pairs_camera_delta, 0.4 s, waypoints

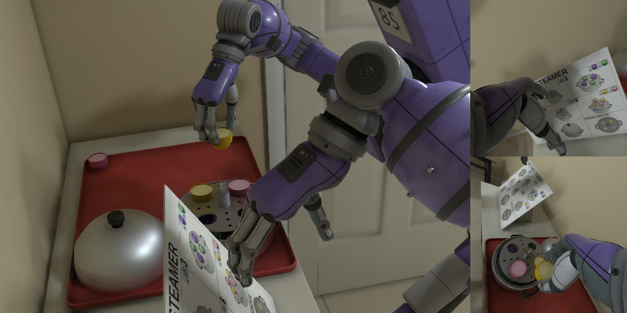R -29 -49 1052, 7 85 52, -59 45 -67, 39, tips 15 19 124, 24 73 126, 7 74 125, -10 44 56. L 56 108 630, 7 86 51, 91 -26 31, 96, tips 15 12 123, 21 -106 124, 4 -106 125, -13 -107 122. Base. Camera 693, -7 -86 -51

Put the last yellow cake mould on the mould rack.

R: position x=+34 y=+48 z=-80 rotation rx=-0.4 ry=+0.0 rz=-0.1 grip=-15 thumb thumb_x=+1 thumb_y=+13 thumb_z=-2 index index_x=-1 index_y=-6 index_z=-1 middle middle_x=+0 middle_y=-6 middle_z=-2 ring ring_x=+0 ring_y=+0 ring_z=+0 | L: position x=+0 y=+0 z=+0 index index_x=+0 index_y=-1 index_z=-1 | base forward=+0 left=+0 turn_left=+0.0
